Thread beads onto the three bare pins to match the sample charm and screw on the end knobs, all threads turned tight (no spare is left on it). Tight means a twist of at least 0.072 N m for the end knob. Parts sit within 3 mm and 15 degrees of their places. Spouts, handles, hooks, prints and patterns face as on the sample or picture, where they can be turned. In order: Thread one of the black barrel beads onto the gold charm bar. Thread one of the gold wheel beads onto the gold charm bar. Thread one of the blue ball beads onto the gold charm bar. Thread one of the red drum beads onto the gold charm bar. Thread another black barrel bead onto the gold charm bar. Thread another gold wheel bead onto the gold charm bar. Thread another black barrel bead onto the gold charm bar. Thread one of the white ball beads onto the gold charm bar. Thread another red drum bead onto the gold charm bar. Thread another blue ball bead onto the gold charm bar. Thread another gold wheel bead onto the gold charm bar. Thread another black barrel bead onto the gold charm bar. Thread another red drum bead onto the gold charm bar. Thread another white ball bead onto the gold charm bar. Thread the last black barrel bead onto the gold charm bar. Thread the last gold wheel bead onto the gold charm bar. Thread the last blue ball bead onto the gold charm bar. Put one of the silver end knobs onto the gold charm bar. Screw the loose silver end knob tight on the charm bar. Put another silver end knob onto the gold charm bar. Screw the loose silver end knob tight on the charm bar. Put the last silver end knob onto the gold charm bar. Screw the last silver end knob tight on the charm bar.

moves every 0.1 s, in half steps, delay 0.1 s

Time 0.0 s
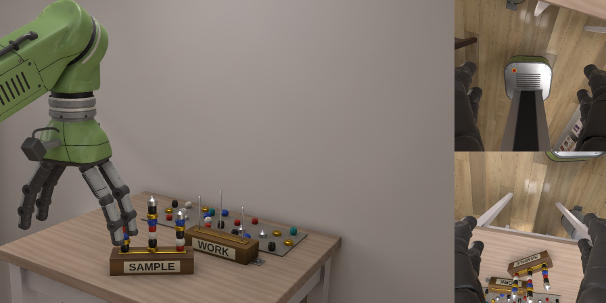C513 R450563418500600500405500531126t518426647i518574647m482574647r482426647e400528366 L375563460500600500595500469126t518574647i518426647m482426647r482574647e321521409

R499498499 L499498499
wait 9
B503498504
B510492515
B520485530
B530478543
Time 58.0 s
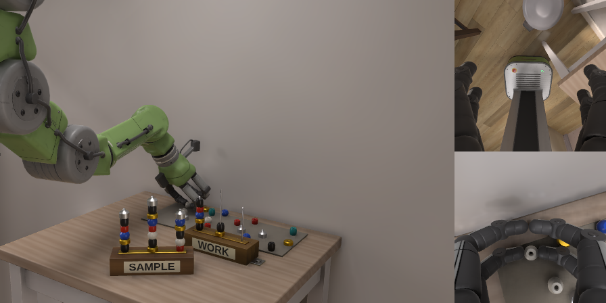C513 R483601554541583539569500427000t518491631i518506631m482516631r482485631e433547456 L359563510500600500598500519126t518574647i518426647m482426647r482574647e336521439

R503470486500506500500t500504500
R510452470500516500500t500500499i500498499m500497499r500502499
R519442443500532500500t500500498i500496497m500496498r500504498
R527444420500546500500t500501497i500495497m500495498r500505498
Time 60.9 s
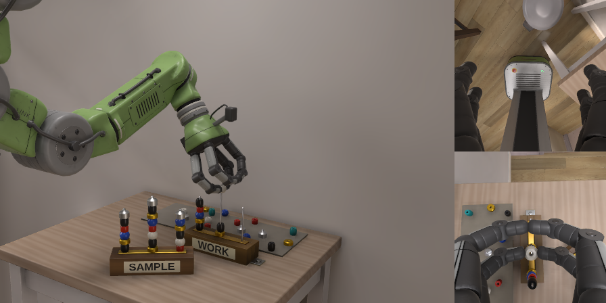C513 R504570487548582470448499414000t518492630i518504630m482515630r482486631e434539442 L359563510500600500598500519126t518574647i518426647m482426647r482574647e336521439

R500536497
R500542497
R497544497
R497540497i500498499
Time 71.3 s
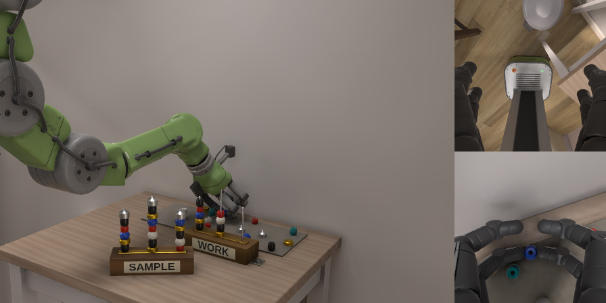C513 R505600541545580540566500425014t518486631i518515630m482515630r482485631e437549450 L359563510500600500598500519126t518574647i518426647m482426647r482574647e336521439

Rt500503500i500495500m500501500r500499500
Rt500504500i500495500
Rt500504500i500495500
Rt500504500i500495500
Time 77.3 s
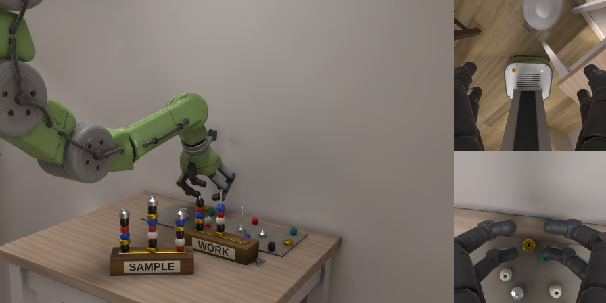C513 R491594549519586547593500464029t518478631i518523630m482523631r482477630e440545453 L359563510500600500598500519126t518574647i518426647m482426647r482574647e336521439

R499498499
hold
R499500499
R499512499
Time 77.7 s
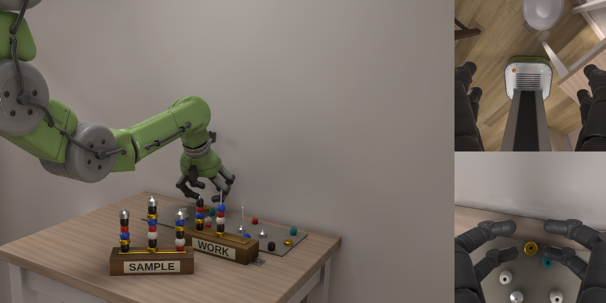C513 R491595549517586548594500467029t518478631i518523630m482523631r482477630e440545454 L359563510500600500598500519126t518574647i518426647m482426647r482574647e336521439

R500522500
R500524500
R499520499t500503500i500497500m500497500r500502500
R497514497t500505500i500495500m500495500r500505500
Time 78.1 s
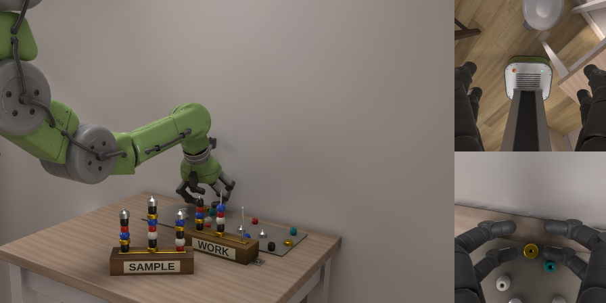C513 R491599550517586547594500466029t518478631i518523630m482523631r482477630e440546454 L359563510500600500598500519126t518574647i518426647m482426647r482574647e336521439

R499508496t500505500m500495500
R500502497i500495500m500495500r500505500
Rt500502500i500495500m500495500r500505500
Rt500502500i500495500m500495500r500505500
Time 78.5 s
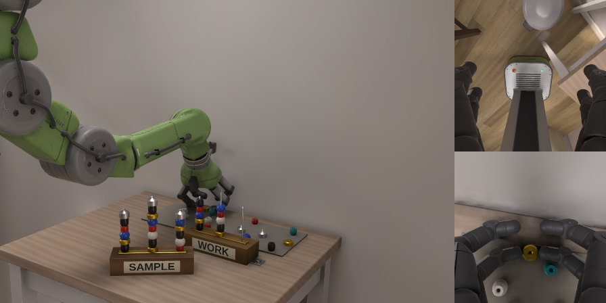C513 R491601550517586548594500466019t518483631i518518630m482518630r482482630e440547454 L359563510500600500598500519126t518574647i518426647m482426647r482574647e336521439

Rt500503500i500495500m500500501r500500501
Rt500503500i500495500m500501500r500499500
Rt500504500i500495500
Rt500504500i500495500
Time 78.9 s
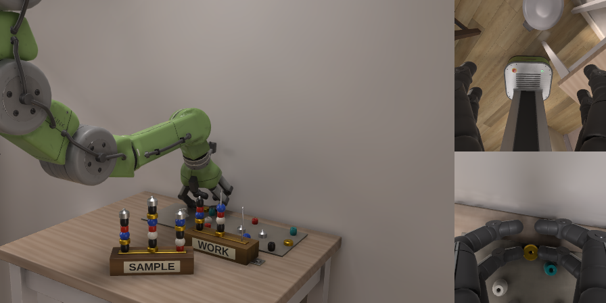C513 R491601550517586548594500466010t518486631i518512630m482516631r482484631e440546454 L359563510500600500598500519126t518574647i518426647m482426647r482574647e336521439

Rt500504500i500495500
Rt500504500i500495500
Rt500503500
Rt500503500
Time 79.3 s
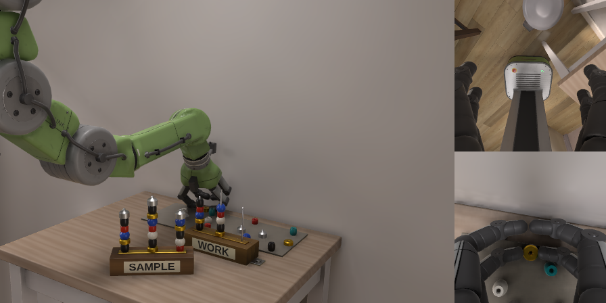C513 R491601550517586548594500466000t518491631i518506631m482517630r482483630e440547454 L359563510500600500598500519126t518574647i518426647m482426647r482574647e336521439

Rt500504500
hold
R499494496500502500500t500500498i500496498m500498499r500502499
R500472492500508500500t500500498m500497499r500503499
R503446480500518500500t500501498i500495497m500496499r500504499
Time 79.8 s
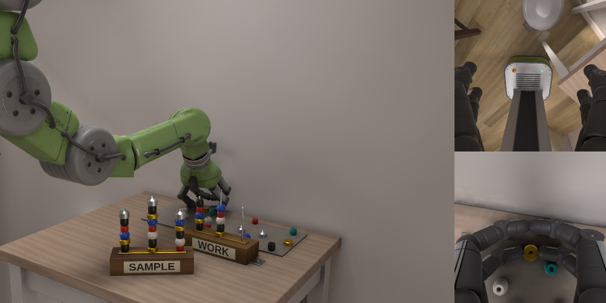C513 R491601549517587547594500465000t518492631i518505631m482516630r482484630e440547454 L359563510500600500598500519126t518574647i518426647m482426647r482574647e336521439

R511434452500540500500
R517434425499560499500
R519438415499570499500t500504500i500499500m500497501r500503501
R520444413500574500500m500497501r500503501
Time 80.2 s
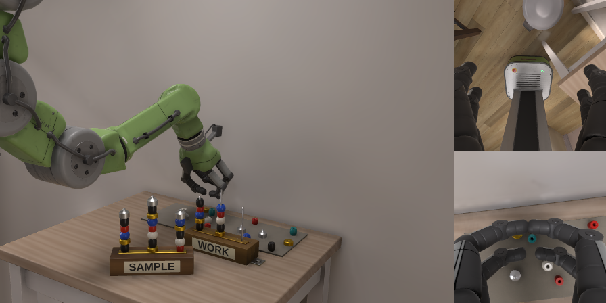C513 R495587537532587538577500436000t518492631i518504630m482513629r482487629e437546448 L359563510500600500598500519126t518574647i518426647m482426647r482574647e336521439

R520450413499574499500i500499500m500496501r500504501
R519454412499574499500m500496501r500504501
R517456411499574499500i500498499m500495500r500505500
R516458409497574500500m500495500r500505500
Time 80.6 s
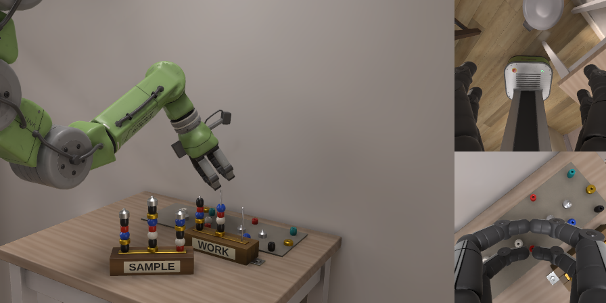C513 R499576518548586517531501405000t518494632i518506632m482509631r482491631e433545443 L359563510500600500598500519126t518574647i518426647m482426647r482574647e336521439

R513462409497574500500t500502498i500496498m500498499r500502499
R513464412497572500500t500503497i500495497m500498498r500502498
R512470416497568500500m500498498r500502498
R507476426497562500500t500503498
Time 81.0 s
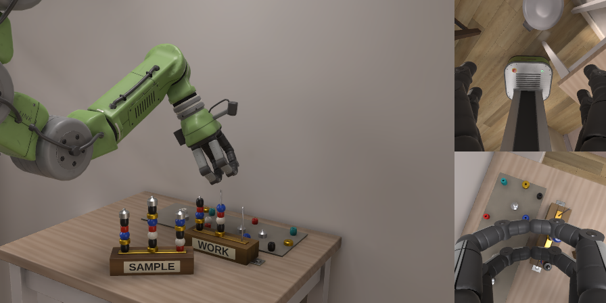C513 R503568498549586490478501402000t518494631i518506631m482507630r482493630e433541443 L359563510500600500598500519126t518574647i518426647m482426647r482574647e336521439

R505488443497548500500
R504496462499532499500
R501500479499516499500t500502498i500496497
hold
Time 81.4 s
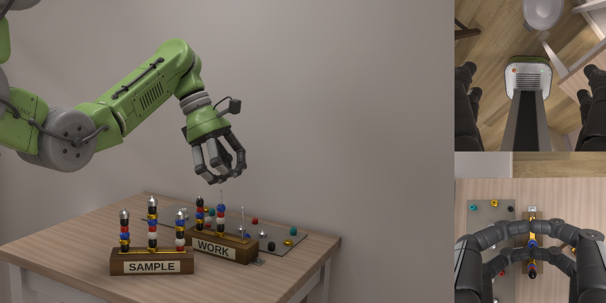C513 R504566487544586475449500414000t518494631i518506631m482507630r482493630e435538443 L359563510500600500598500519126t518574647i518426647m482426647r482574647e336521439

Ri500497498
Ri500497498
R499498501500496500500t500501499i500498498
R497498517501482501500t500496500i500503500m500503500r500497500
R495502537501466501500t500488500i500513500m500511500r500489500
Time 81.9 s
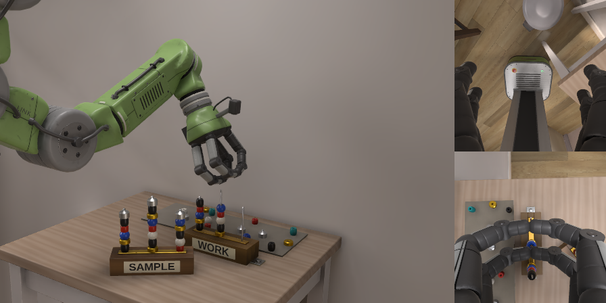C513 R504567487544586474450500414000t518493631i518506631m482507630r482493630e435538443 L359563510500600500598500519126t518574647i518426647m482426647r482574647e336521439

R492512560500448500500t500483501i500518500m500515500r500485500
R490524574500434500500t500487500
R486530581501430501500i500508500
R486530581501430501500
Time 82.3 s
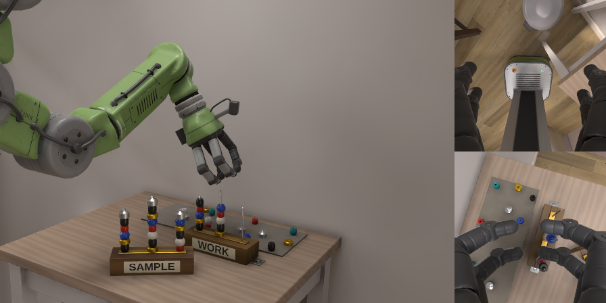C513 R502570500549587491484499401027t518478631i518521630m482519630r482481630e434541443 L359563510500600500598500519126t518574647i518426647m482426647r482574647e336521439

R484534579501428501500
R484534579503428500500t500501500
R483536578504428501500
R481538579503428503500i500499500
